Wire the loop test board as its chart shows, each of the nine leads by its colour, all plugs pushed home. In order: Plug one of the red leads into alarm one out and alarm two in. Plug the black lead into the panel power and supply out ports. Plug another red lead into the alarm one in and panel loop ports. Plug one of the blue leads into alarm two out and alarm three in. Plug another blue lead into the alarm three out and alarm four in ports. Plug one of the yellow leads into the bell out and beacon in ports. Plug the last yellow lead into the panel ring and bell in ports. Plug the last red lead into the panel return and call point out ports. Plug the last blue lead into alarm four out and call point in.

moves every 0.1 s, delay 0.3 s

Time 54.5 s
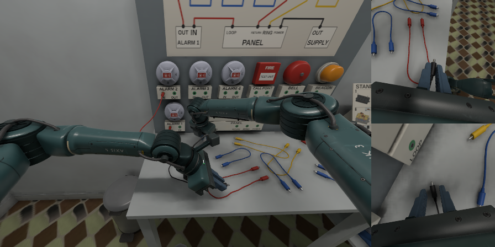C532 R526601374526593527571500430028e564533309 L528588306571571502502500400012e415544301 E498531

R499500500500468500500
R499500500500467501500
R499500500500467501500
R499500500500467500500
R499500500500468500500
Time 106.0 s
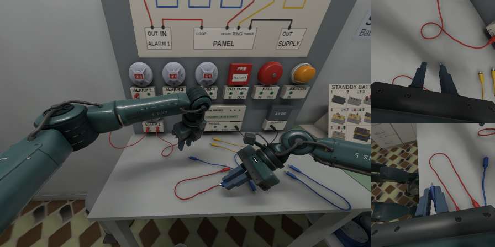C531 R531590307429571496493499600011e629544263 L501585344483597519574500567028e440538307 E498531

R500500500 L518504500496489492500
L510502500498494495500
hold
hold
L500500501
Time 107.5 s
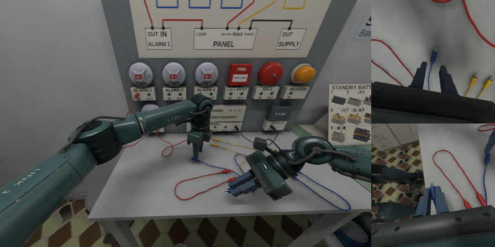C531 R534590303429571498497500600011e631544257 L513597346500600500547500588028e449548306 E498531

L500503501502522503500
L500500500504528504500
L501499500504530504500
L501499501504530503500
L501499501505530502500
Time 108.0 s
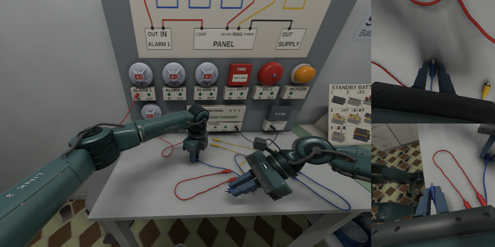C531 R534590303429571498497500600011e631544257 L510605347498600502565500576018e447552306 E498531

L500500500507530502500
L500500500508530502500
L501499500507528501500
L500500500508524501500
L500500500510520500500
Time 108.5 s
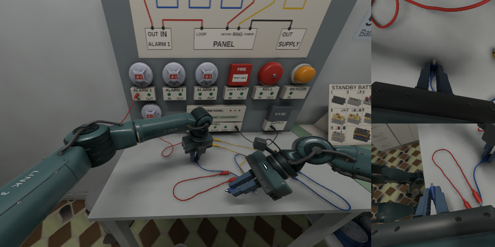C531 R534590303429571498497500600011e631544257 L511605347496599515596499528015e445550306 E498531

L500501500514512499500
L500502500518505498503
L500501499523501497500
L500501499526500496500
L500502498522500497500
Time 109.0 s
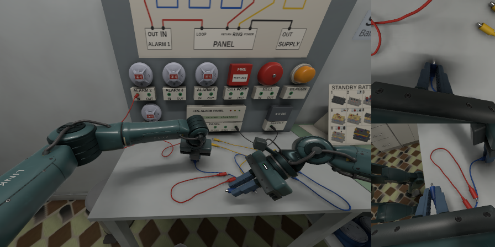C531 R534590303429571498497500600011e631544257 L511605347504594534599500487015e437549306 E498531

L500502498515500498500
L500503499507500499500
hold
hold
L500503499499499500491
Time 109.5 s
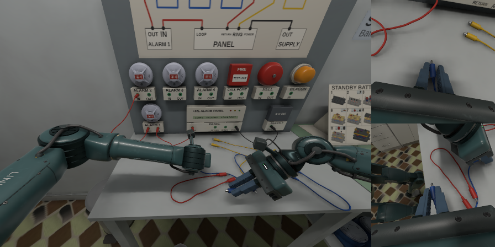C531 R534590303429571498497500600011e631544257 L511604346510572569599500486018e432550306 E498531

L500503499499499500491
L499503500499500501486
hold
hold
R500498500 L498498500
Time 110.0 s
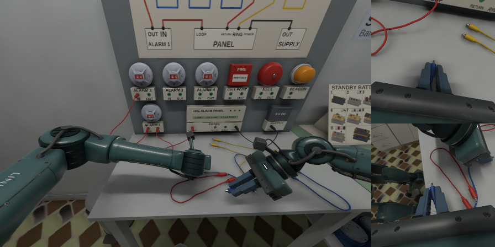C531 R534590303429571498497500600011e631544257 L511604346511570571599499486012e432551306 E498531

R500495501500501499500 L498492500
R499490502500503499500 L499480502499499500500
R498485503500505500500 L498470503
R497479508500510500500 L494462504500498500500
R495474512500516500500 L491456506
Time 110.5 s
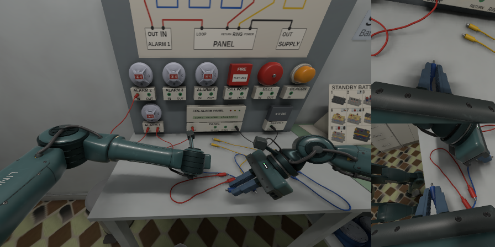C532 R534589303429571499498500600011e631544257 L511603346510570570599500485012e431550305 E498531

R494470515500520500500 L489453507500498500500e490473497
R493468518500522501500 L487452508500497500500e491472496
R491469520500523501500 L484455507500497500500e489477495
R489471523500524500500 L481462506500497500500e486482494
R486474527499526499500 L477470504500497500500e483486493
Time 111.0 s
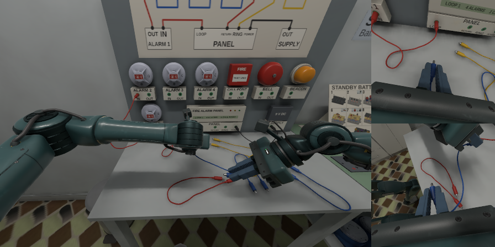C531 R532576308431571515521500598011e631541257 L507581349509571570599500488012e427538305 E498531

R485476530499527500500 L473477503500497500500e478488491
R484476532500527500500 L471481502500497500500
R484476532500527500500 L471482501500497500500
R484477531500528500500 L471482502500497500500
R484477531500528500500e458468532 L471483502500497500500
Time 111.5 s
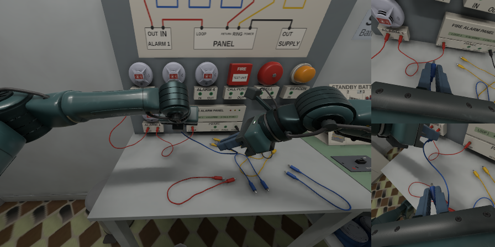C532 R525560322446571544563500578011e624532270 L495562351505571571600500494012e419528301 E498531

R484477532500527500500e455467527 L471482502501497500500
R484476532500527500500 L470482502501497500500
R484477530500525500500 L471483505500497500500
R485479528501521500500 L472483510
R486481525501515500500 L474483520500499500500
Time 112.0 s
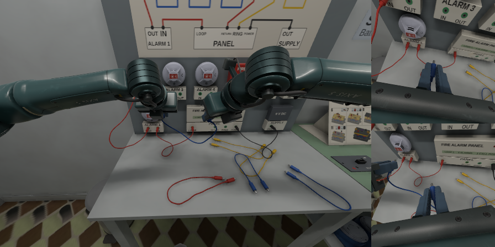C531 R516547339475571565593500536011e603516289 L479552352501570571600500499012e407525295 E498531

R487484523500508500500 L476486529500499500500
R490491523500503500500 L481491535
R493498524 L486497536
R496505525 L493504531
R498508524 L498509526
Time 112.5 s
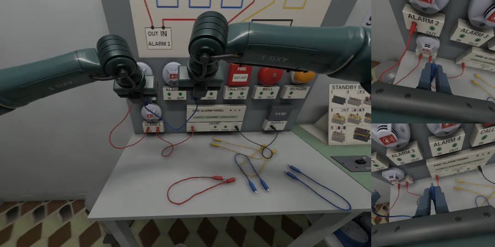C531 R508536354498571570600500503011e581506296 L464543361499570571600499502012e400524291 E498531

R499508518 L500509519
R499506512 L500507512
R500503505 L500503506
hold
hold
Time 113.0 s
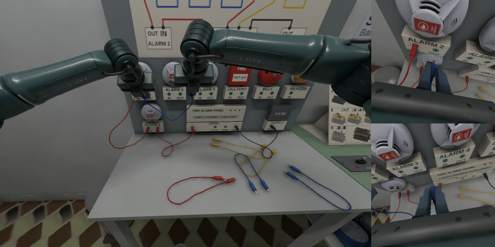C532 R506538367499571570600500502011e575509300 L460545377498570571600499503012e403526294 E498531

R500500500
hold
hold
hold
L501499499
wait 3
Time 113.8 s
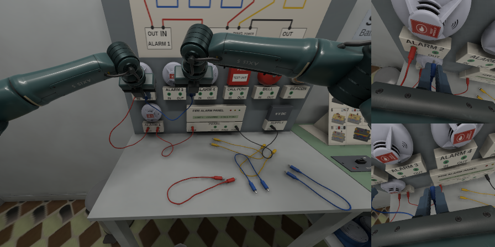C531 R506538368498571570600500502011e575510300 L460545378498570571600499503012e404527294 E498531

L499501505
L499501509
L499501510
L500500510
L500500509
L500501508
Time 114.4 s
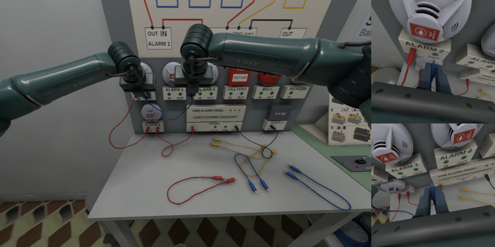C531 R506538368498571570600500502011e575510300 L460545380498570571600499503012e405527295 E498531

L500500508
L500500510
L500500510
L500500511
L500500508
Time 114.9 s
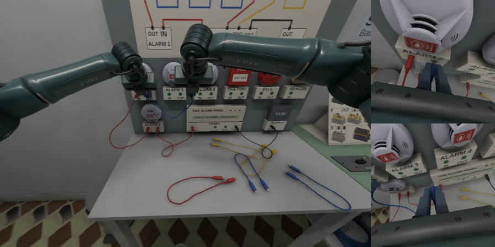C531 R506538368498571570600500502011e575510301 L460545384498571571600500503012e408527297 E498531

L500500507502501500500
hold
hold
L500500504
L500500501502500500516e497497498
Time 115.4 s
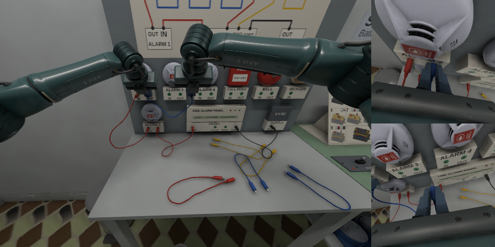C531 R506538368498571570600500502011e575510301 L460545386498571570600500502012e409527297 E498531

hold
hold
hold
L498500499
L499497496
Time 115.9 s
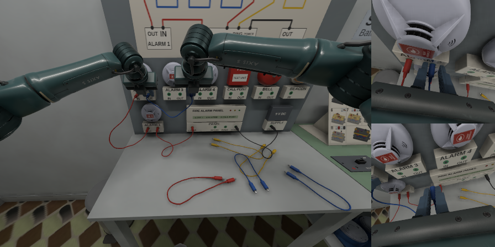C531 R506539368498571570600500502011e575510300 L460545386498570571600500502027e408526297 E498531

L501493492
L500487485
R499500500 L498483478
R493500501 L493483472
R485501503 L486485468
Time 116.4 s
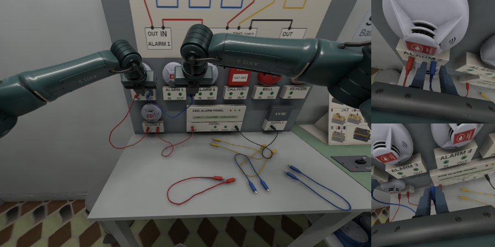C531 R506539368498571570600500502011e575510300 L460543383498570571600500502028e407526296 E498531

R474503505 L478489465499500500500
R465504506 L473492462
R461505509 L472494464
R464506511 L475495467
R474509514 L481497475
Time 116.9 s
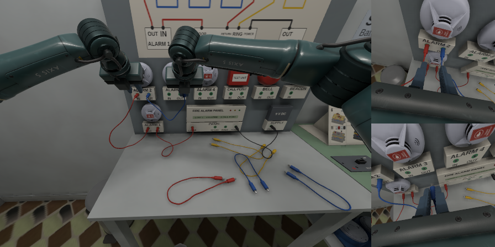C531 R497540370499571570600500502011e568510302 L452535366498570571600500502028e397523288 E498531

R484509516501499500500 L488498484499499500500
R492508514 L495499493
R498506509 L498500498499500500500
R500503504
hold
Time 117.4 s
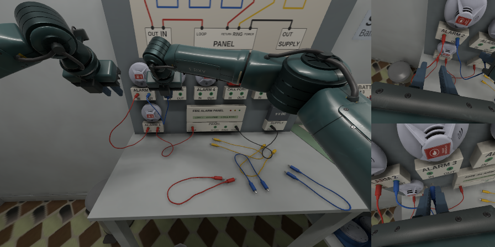C531 R482544377498571570600500503011e550514304 L442533352498570571600500503028e385524277 E498531

hold
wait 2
R500500504
R500500509
R500501510
R500501510
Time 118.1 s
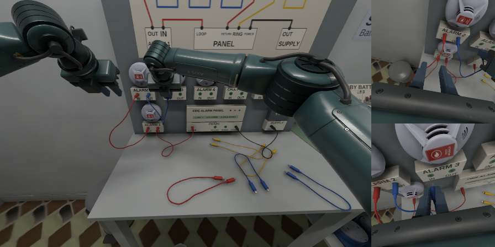C531 R482545379498571571600500503011e549515305 L442533352498571571600500503028e384524276 E498531

R499500509
R499499508
R500499508
R500500510
R500500509
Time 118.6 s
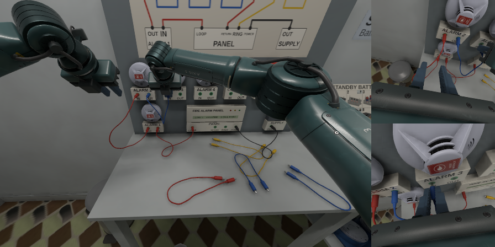C531 R482545384498571570600500503011e545517305 L442533352498571571600500503028e384524276 E498531

R500500509
hold
hold
R500500504
R500500501502500501510
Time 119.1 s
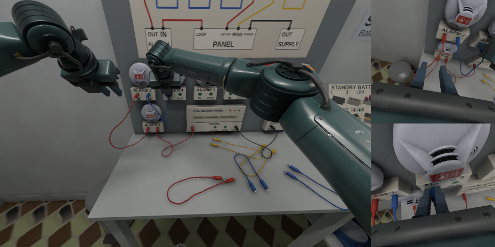C531 R482545387498572569600499503011e542518305 L442533352498571571600500503028e384525277 E498531

R500500500501500501509
hold
hold
hold
R501500498
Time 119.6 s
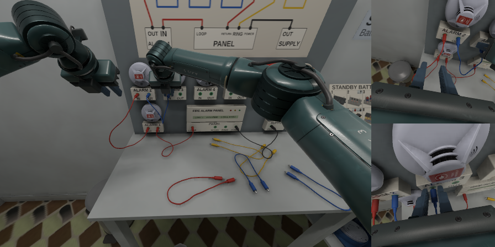C531 R482545386498571570600500503020e543518305 L442533352498571571600500503028e384524276 E498531

R501499495501500500480
R500499496
hold
hold
hold
R500500502
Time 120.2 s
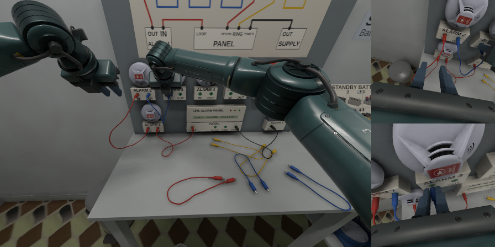C531 R482545385498571571600500503012e545517305 L442533352498571571600500503028e384524276 E498531

R500500505
R500500508
R500500510
hold
R500500508
hold
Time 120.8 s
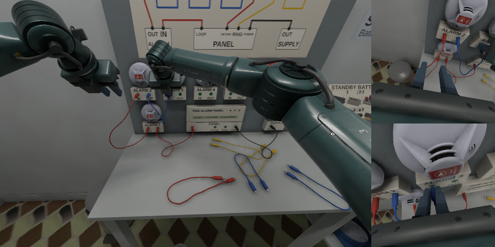C531 R482545386498572570600500503012e543518305 L442533352498571571600500503028e384525277 E498531

hold
R500500507
R500500508
R500500509
hold
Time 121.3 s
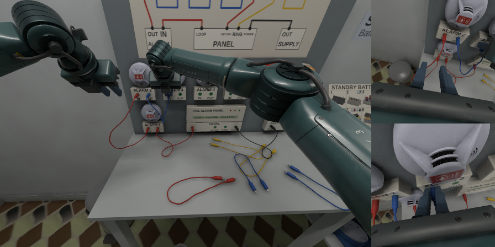C531 R482545387498572570600500503012e542518305 L442533352498571571600500503028e384525277 E498531

hold
R500500505
R500500502502500501516
R500500501
R500500501501500500500
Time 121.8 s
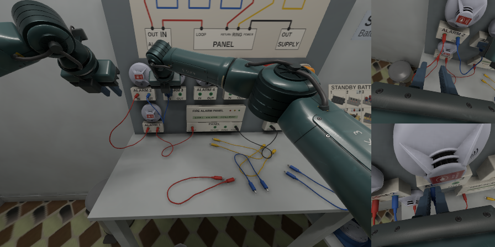C531 R482545387498572569600500503012e542518305 L442533352498571571600500503028e384525277 E498531

hold
R500500500 L501500500500501500500
R500497497 L504500498500504500500
R501492492 L508500496500508500500
R502486484500499500500 L514500492500515500500
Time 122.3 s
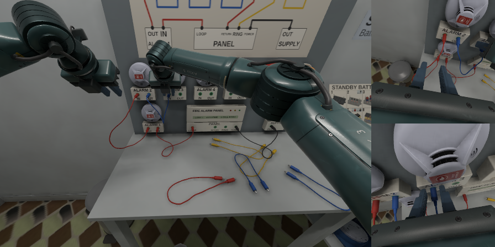C531 R482545387498571570600500503028e543518305 L442533352498571571600500503028e384524276 E498531

R504482478500498500500 L520500489500520500500e493503492
R510483474500493500500e532484496 L523500487500524499500
R518486471500486500500 L525499486500526499500
R527491469500480500500 L525499486500526500500
R532495467499476500500 L526500485500527500500
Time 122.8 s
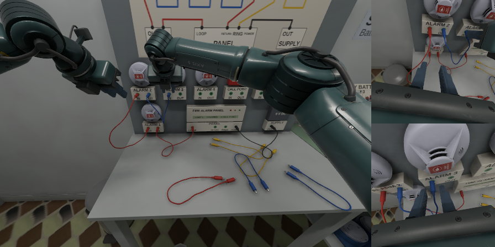C531 R483538378496571570600500506028e548513304 L449533348516571569597500477028e382525274 E498531

R535497466499474500500 L526500485500527500500
R535497466499473500500 L525500485500527500500
R534497468499474501500 L526500485500527500500
R530497471500476501500 L525500485500527499500
R523498478500482500500 L525500485499527499500
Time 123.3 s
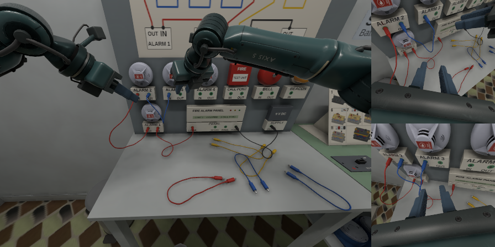C531 R499534361468571563589500545028e581512300 L463533340548571552574500432028e381529274 E498531

R514499486499488500500 L524500485500526500500
R506500494499494500500 L522501486500525500500
L521501487500523500500
R500501500 L515499490500517500500
L510500493500511500500
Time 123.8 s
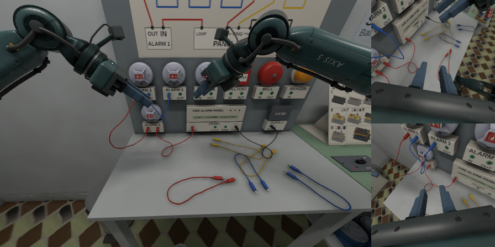C531 R512533349449571549569500572028e602521291 L477533331567571522531500405028e386533281 E498531

R500500500 L505500497500505500500
hold
hold
hold
B501498500
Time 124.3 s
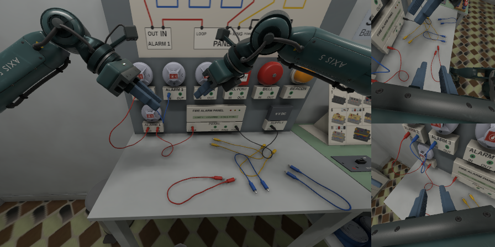C532 R512533348449571549569500572028e603521291 L483533327570571506508500400028e392534287 E498531

B502494500
B504488500
B507481500
B509476500
B511472500
B512469500
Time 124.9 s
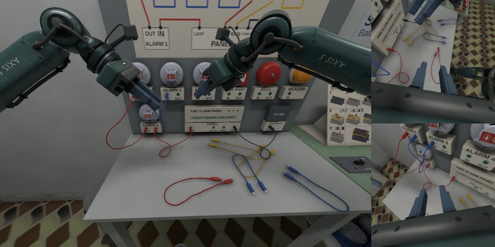C531 R512533348449571549569500572028e602521291 L483533327570571506509500400028e391534287 E498531

B512466500
B512466500
B512467500
B512469500
B511471500
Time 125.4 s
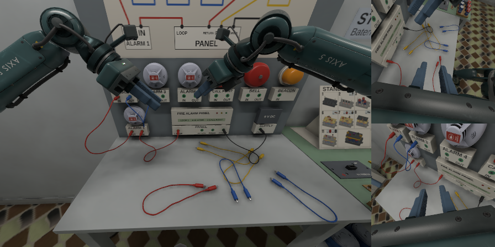C532 R512533348449571549569500572028e601521290 L483533327570571506509500400028e390534286 E498531

B509476500
B506482500
B504488500
B502494500
hold
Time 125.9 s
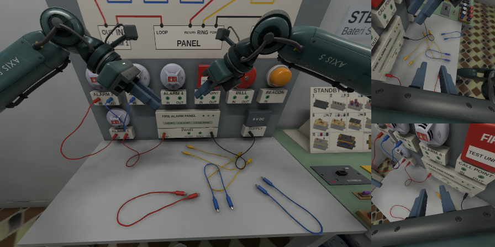C532 R512533348449571549569500572028e602521291 L483533327570571506509500400028e391534286 E498531

hold
hold
hold
hold
E502508
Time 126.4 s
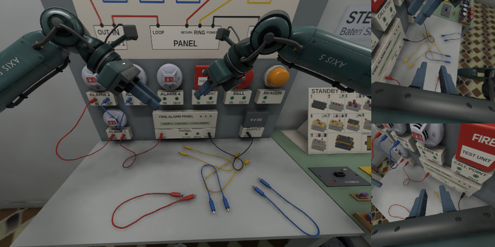C531 R512533348449571549569500572028e603521291 L483533327570571506509500400028e392534287 E498531

E505523
E508536
E508534
hold
hold
hold
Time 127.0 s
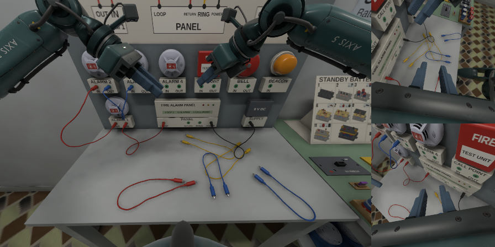C537 R515531349450571550571500571028e604519289 L485531328570571504506500400028e393532290 E499537

hold
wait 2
R501500499500499500500 L501501500500501500500
R505503496500496500500 L504505497500504500500
R510506491500491500500 L508511494500508500500
R518510483500484500500 L514520490500515500500
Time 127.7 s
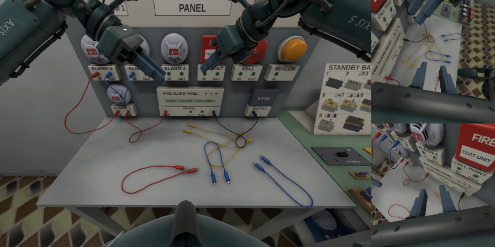C540 R516529349451571551572500570028e605518289 L487530329571571503505500400028e394530292 E500540

R526513476500478500500 L519528487500522500500
R530516473500475500500 L521532485500525500500
R531517471500473500500 L522534484500526500500
R532518469500472500500 L523536483500528500500
R533518470500472500500 L523535483500528500500
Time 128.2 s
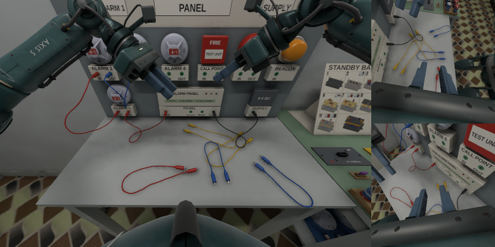C540 R526534340439571535550500587028e614525283 L493540324569571484477500403028e399536296 E500540

R533518470499472500500 L523535483499527500500
R533517470499472500500 L522535484500527500500
R533517469500471500500 L522535484500527500500
R534518469500471500500 L522535484500527500500
R532517471499473500500e504504489 L522534484500527500500
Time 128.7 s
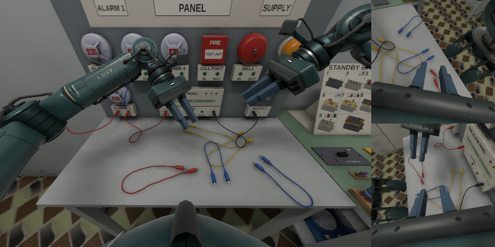C540 R543544324429571500500500600028e624536271 L506559315552571452432500427028e415546305 E500540

R530515473499475500500 L522535484500527500500
R522511480500481499500 L521533485500525500500e545503502
R515508487500487499500 L519530487501523500500e541493501
R507504494 L514521491501517500500e531489500
L508514494501511500500e519493499
